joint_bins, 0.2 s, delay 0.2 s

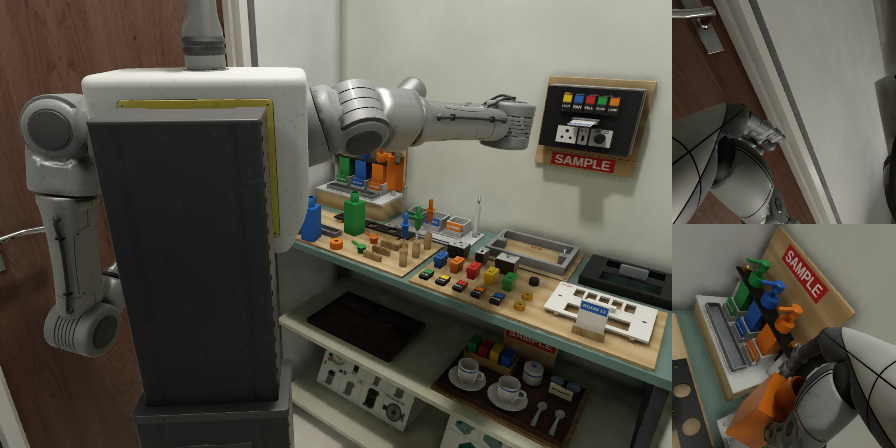R joints 43 75 -44 110 54 -65 54, 673 -426 251, 1 1 -100, 99 -10 1, 42, tips 14 22 134, 26 80 135, 7 80 135, -11 46 60. L joints -6 9 -18 136 -129 -96 -123, 204 317 441, -28 33 90, 0 -94 35, 104, tips 9 10 133, 25 -112 135, 6 -113 135, -11 -113 131. Torso joints 801. Base. Camera -701 -161 612, 92 -5 -39, -6 -100 0

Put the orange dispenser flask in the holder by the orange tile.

119 136 129 119 125 130 141 67 128 128 128 128 128 128 128 128 128 128 128 128 128 128 128 128 128 128 128 255 128 128 128 128 128 128 128 128 128 128 128 128 127 128 128 128
